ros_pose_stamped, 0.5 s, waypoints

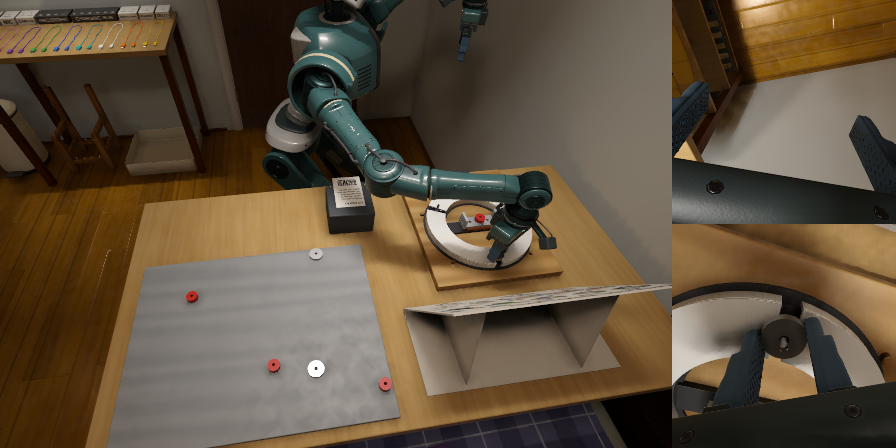R 562 -450 58, 0 0 -100, -59 -81 0, 33. L 389 151 266, 0 0 -100, 0 100 0, 110. Base. Camera 321 -1083 792, -16 63 -76, 96 27 1
right_pose: {position: {x: 0.5620, y: -0.4498, z: 0.0581}, orientation: {x: -0.951, y: 0.308, z: 0.001, w: 0.001}}
right_gripper: {position: 0.0327}
left_pose: {position: {x: 0.3885, y: 0.1506, z: 0.2656}, orientation: {x: -0.001, y: 1.000, z: 0.000, w: 0.000}}
left_gripper: {position: 0.1100}
base: {forward: 0.0000, left: 0.0000, turn_left: 0.000}

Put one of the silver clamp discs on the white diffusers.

right_pose: {position: {x: 0.5618, y: -0.4499, z: 0.0572}, orientation: {x: -0.952, y: 0.305, z: -0.001, w: -0.002}}
right_gripper: {position: 0.0537}
left_pose: {position: {x: 0.3886, y: 0.1505, z: 0.2655}, orientation: {x: -0.001, y: 1.000, z: 0.000, w: 0.000}}
base: {forward: -0.0004, left: -0.0002, turn_left: 0.000}
